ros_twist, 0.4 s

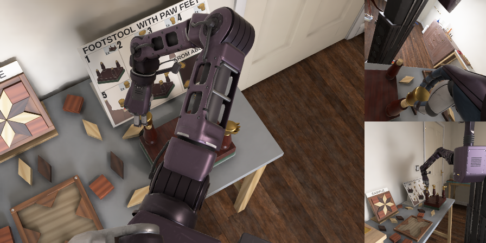R 262 -387 244, 0 0 -100, -11 99 0, 27, tips 13 19 104, 20 58 105, 5 59 105, -8 35 47, -18 35 43. Base. Camera -27 47 1314, 16 -39 -91, -93 -37 -1

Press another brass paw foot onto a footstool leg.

twist: {linear: {x: -0.001, y: -0.001, z: -0.002}, angular: {x: 0.00, y: 0.00, z: 0.00}}
gripper: {position: 0.012}
thumb: {thumb_x: 0.000, thumb_y: 0.000, thumb_z: 0.000}
index: {index_x: 0.000, index_y: 0.000, index_z: 0.000}
middle: {middle_x: 0.000, middle_y: 0.000, middle_z: 0.000}
ring: {ring_x: -0.002, ring_y: 0.004, ring_z: -0.001}
little: {little_x: 0.000, little_y: 0.000, little_z: 0.000}
cmd_vel: {linear: {x: 0.000, y: 0.000}, angular: {z: 0.000}}
